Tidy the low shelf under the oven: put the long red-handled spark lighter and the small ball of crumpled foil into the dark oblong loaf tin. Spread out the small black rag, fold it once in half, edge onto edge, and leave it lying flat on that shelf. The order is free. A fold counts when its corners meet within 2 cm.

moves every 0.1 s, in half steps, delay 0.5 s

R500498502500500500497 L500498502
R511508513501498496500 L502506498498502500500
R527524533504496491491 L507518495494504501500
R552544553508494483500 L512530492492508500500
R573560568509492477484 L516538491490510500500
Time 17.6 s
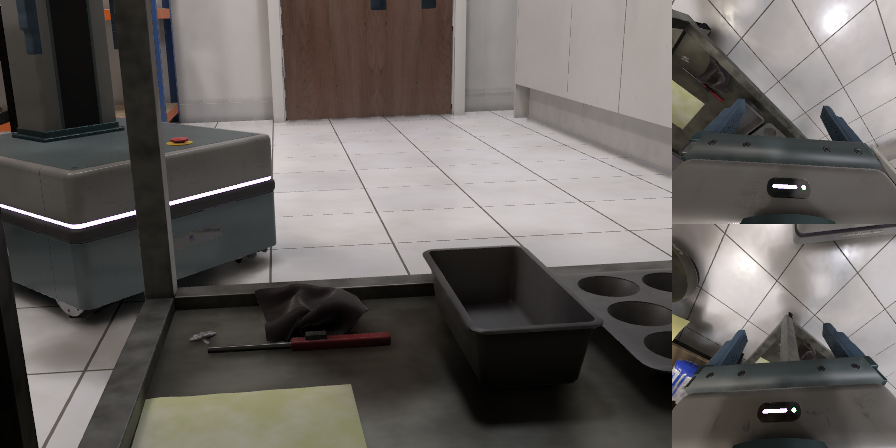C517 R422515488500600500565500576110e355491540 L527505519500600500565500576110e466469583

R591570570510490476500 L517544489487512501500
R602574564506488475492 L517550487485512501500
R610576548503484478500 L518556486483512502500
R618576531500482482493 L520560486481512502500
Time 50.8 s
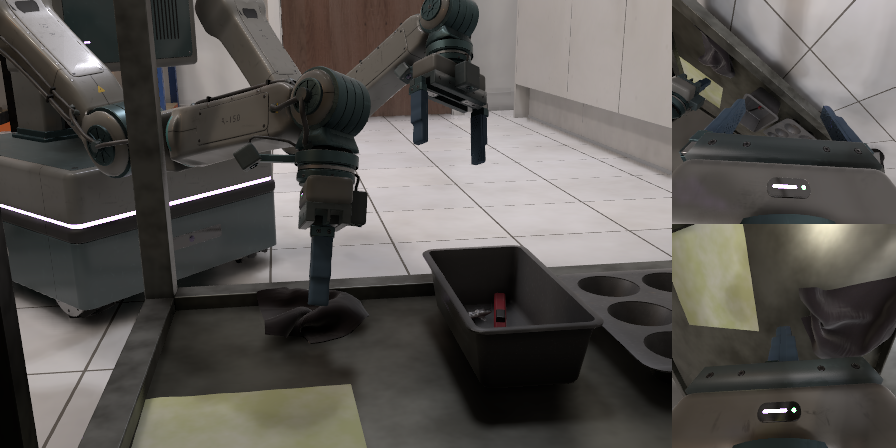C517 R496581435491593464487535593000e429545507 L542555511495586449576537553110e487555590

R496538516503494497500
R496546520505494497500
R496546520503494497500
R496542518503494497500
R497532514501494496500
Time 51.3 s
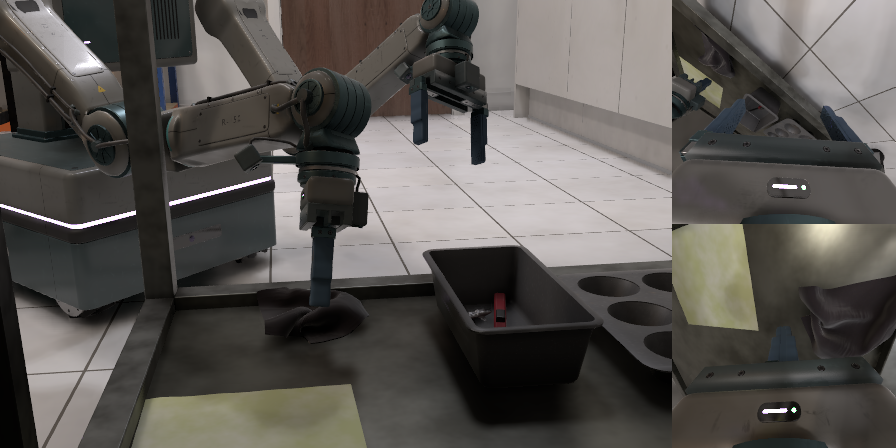C517 R496582435492593464486534593000e428545508 L542555511495586449576537553110e487555590

R498520508498494498500
R504512499497498497500
R511504488495500497500
R518502475491504494500
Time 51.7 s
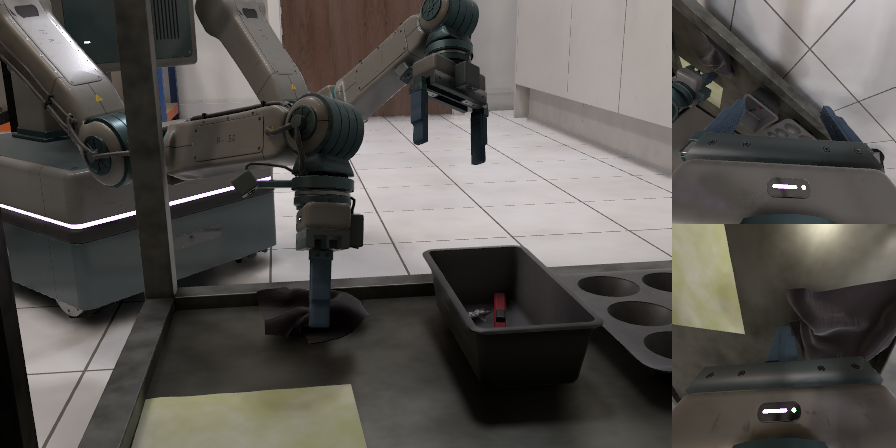C517 R495589438495594466484533593000e427548510 L542555511495586449576537553110e487555590

R526502467489506493500
R531502462488508491500
R537502463488508491500
R540502466489506487500
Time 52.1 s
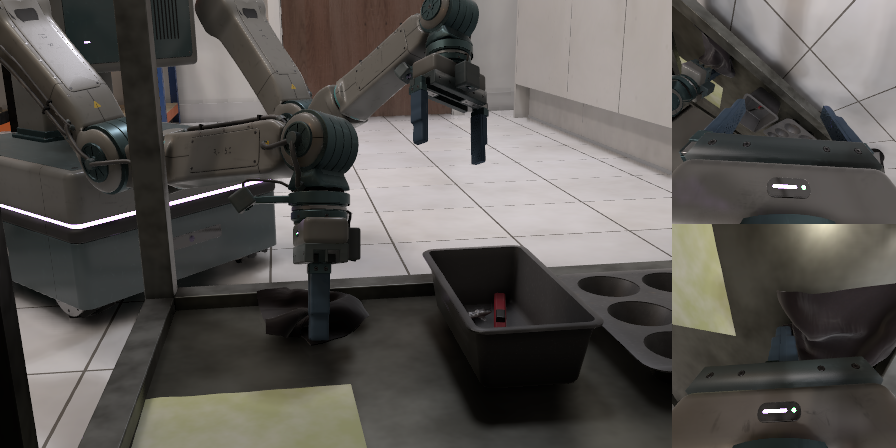C517 R496593438498594465483534592000e425551511 L542555511495586449577537553110e487555590

R546502469491504488500
R551502475491502484500
R554502479493498484500
R555500486494494482500
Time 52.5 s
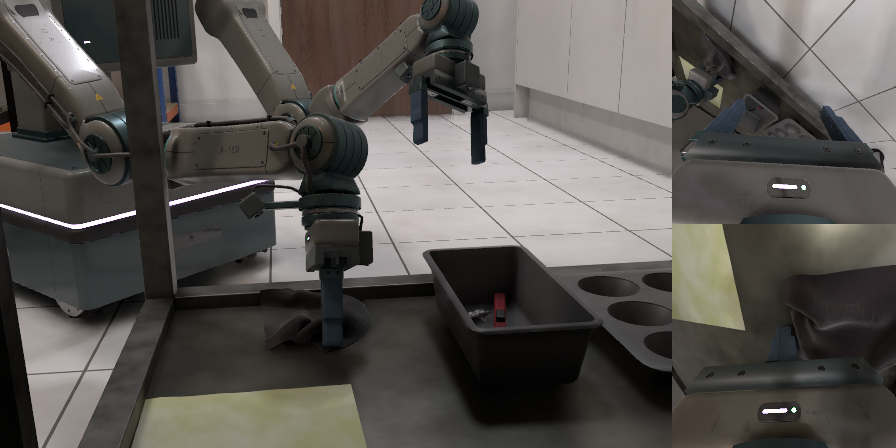C517 R500593434500591460487540591000e427548509 L542555511495586449576537553110e487555590

R554500490496490483500
R548500495498490483500
R542500497499490485500
R527500498500492490500
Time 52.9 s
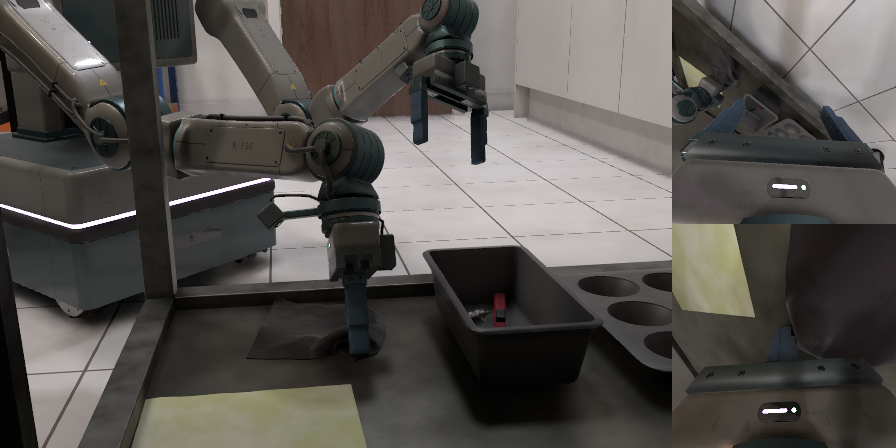C517 R508592429506589455492546589000e430542506 L542555511495586449576537553110e487555590

hold
hold
hold
hold
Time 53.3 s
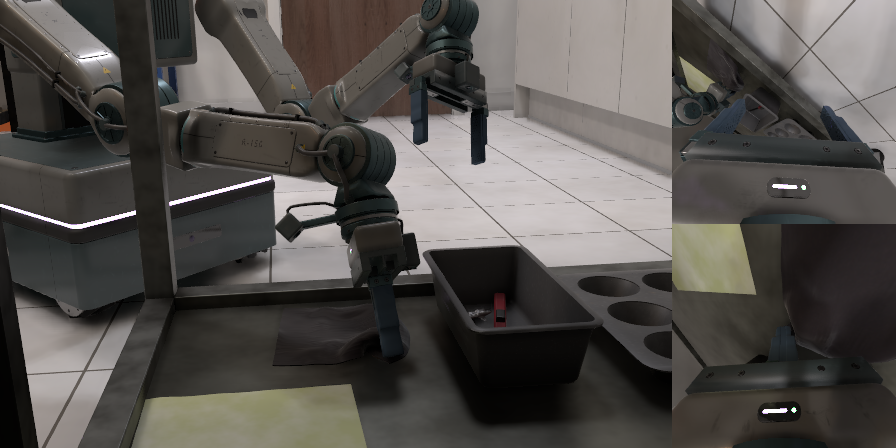C517 R516592427516587453492549587000e433537504 L542555511495586449576537553110e487555590

hold
R500488500500502500500
R500470500500504500511
R503440507502512502500
R503412513501520504535
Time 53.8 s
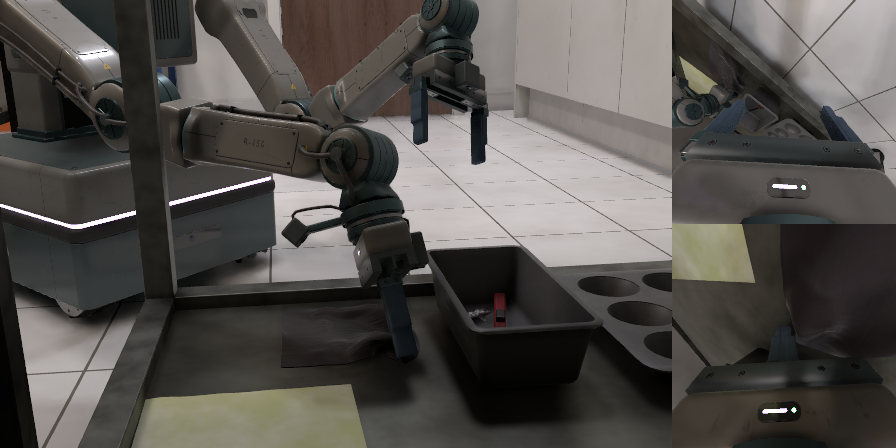C517 R519592427520586453491549587000e434535504 L542555511495586449576537553110e487555590

R503404523503532507500
R497410530503540507540
R490430537501544506540
R481452539499546506540
R476476544499546504532
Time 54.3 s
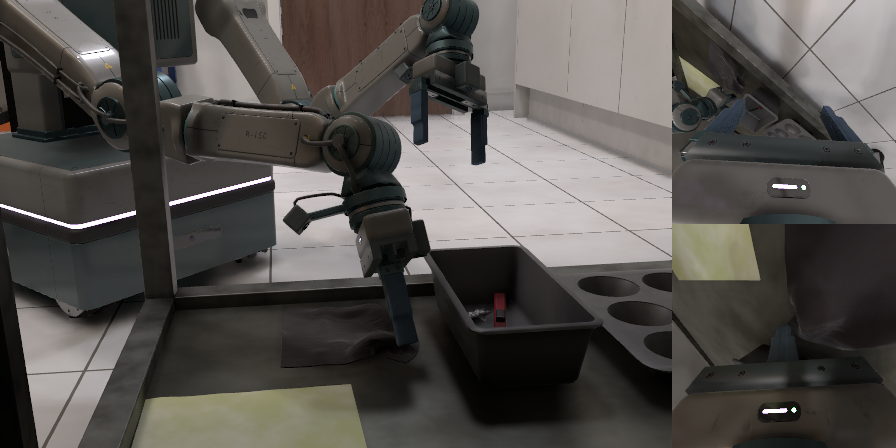C517 R519585427517587453496548587000e435534504 L542555511495586449576537553110e487555590

R471496547497548503529
R469516555498546502500
R471528557498546500510
R475530556498542500500
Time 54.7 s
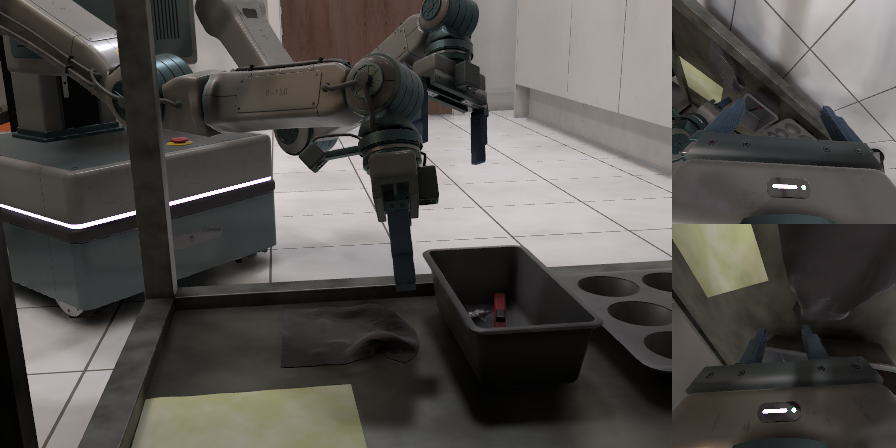C517 R518573433503587451514548587071e440529507 L542555511495586449576537553110e487555590

R481528549498536500500
R488516534498522500500
R494508519498512500500
hold
